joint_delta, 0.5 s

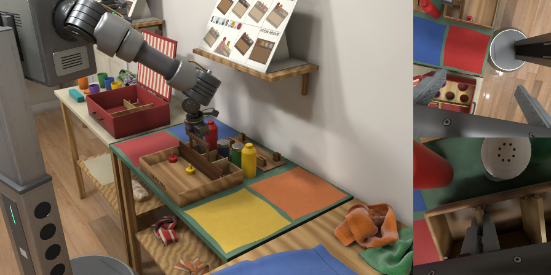R joints 45 37 -73 85 -67 -39 140, 482 -294 62, 14 -4 -99, -28 -96 0, 5. L joints 128 8 -110 124 -46 22 -78, 371 16 475, -5 -17 -98, -95 30 0, 110. Torso joints 921. Base. Camera -640 -1296 842, 68 59 -44, 64 -77 -3

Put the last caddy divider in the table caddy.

R497499500495506500493495
